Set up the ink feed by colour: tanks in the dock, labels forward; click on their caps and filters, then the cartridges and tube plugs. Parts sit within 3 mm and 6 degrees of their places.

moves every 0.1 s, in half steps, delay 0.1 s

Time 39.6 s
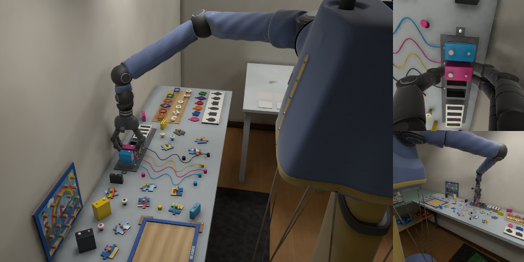C532 R422739594498600499401499514057t500460677i515540678m485540678e505611648

Rt500505499i500496499m500496499
Rt500499500i500501500m500501500
Rt500498500i500502500m500502500
Rt500497500i500503500m500503500
Rt500496500i500504500m500504500
Rt500493500i500506500m500506500
Rt500495500
Ri500503500m500503500
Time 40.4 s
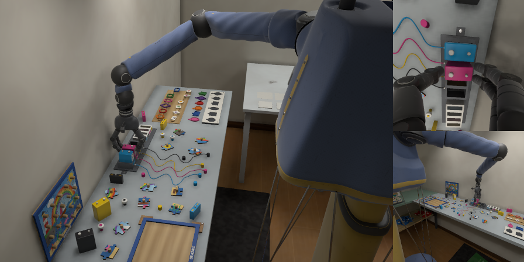C532 R422739594498600499401499514069t500453677i515545678m485545678e505611648

hold
hold
R499490503
R498472501
R499444492500498500500e495460504
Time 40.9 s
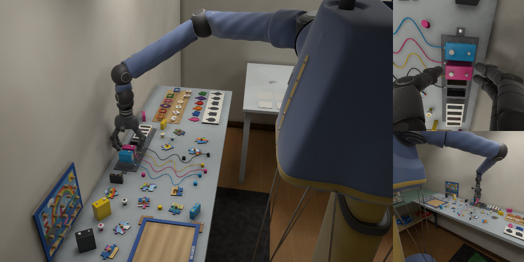C532 R423736594498600499401498514071t500453677i515546678m485546678e506609649

R500426477500494500500
R505434446502484499500
R510462418502478499500
R508486398502472499500e457488460
